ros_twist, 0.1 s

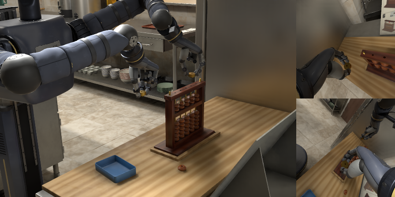R 463 19 222, 0 -1 -100, 1 100 -1, 20, tips 15 29 124, 23 64 125, 6 65 125, -10 43 55, -22 42 51. L 536 274 228, 0 0 -100, -80 -60 0, 20, tips 15 -30 124, 24 -65 125, 6 -65 125, -10 -43 56, -22 -41 51. Base. Camera 1025 -986 614, -44 83 -34, 89 46 -3

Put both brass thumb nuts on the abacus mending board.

right_twist: {linear: {x: -0.065, y: -0.007, z: -0.134}, angular: {x: 0.02, y: 0.00, z: -1.21}}
right_gripper: {position: 0.006}
right_thumb: {thumb_x: 0.000, thumb_y: 0.000, thumb_z: 0.000}
right_index: {index_x: 0.000, index_y: 0.000, index_z: 0.000}
right_middle: {middle_x: 0.000, middle_y: 0.000, middle_z: 0.000}
right_ring: {ring_x: 0.000, ring_y: 0.000, ring_z: 0.000}
right_little: {little_x: 0.000, little_y: 0.000, little_z: 0.000}
left_twist: {linear: {x: -0.040, y: 0.016, z: -0.118}, angular: {x: 0.01, y: 0.00, z: -1.22}}
left_gripper: {position: 0.006}
left_thumb: {thumb_x: 0.000, thumb_y: 0.000, thumb_z: 0.000}
left_index: {index_x: 0.000, index_y: 0.000, index_z: 0.000}
left_middle: {middle_x: 0.000, middle_y: 0.000, middle_z: 0.000}
left_ring: {ring_x: 0.000, ring_y: 0.000, ring_z: 0.000}
left_little: {little_x: 0.000, little_y: 0.000, little_z: 0.000}
cmd_vel: {linear: {x: 0.000, y: 0.000}, angular: {z: 0.00}}
